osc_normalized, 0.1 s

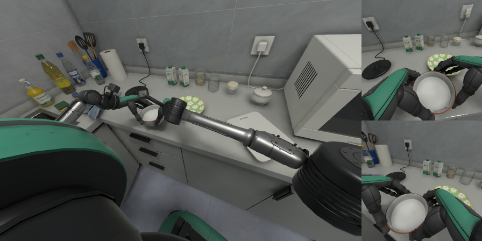R 407 388 875, -15 58 -80, 94 34 8, 85, tips 14 -4 125, 21 97 125, 4 95 125, -12 92 122, -27 90 109. L 380 450 878, 19 -46 -87, -93 -37 0, 92, tips 14 8 124, 21 -107 124, 3 -90 125, -12 -92 122, -27 -93 108. Camera 150 50 1244, 53 45 -72, 56 -82 -11

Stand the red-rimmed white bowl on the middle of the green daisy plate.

[0.002, 0.000, 0.013, 0.000, 0.000, 0.000, -0.46, 0.000, 0.000, 0.000, 0.000, 0.000, 0.000, 0.000, 0.000, 0.000, 0.000, 0.000, 0.000, 0.000, 0.000, 0.000, 0.000, 0.002, 0.012, 0.000, 0.000, 0.000, -0.62, 0.000, 0.000, 0.000, 0.000, 0.000, 0.000, 0.000, 0.000, 0.000, 0.000, 0.000, 0.000, 0.000, 0.000, 0.000]
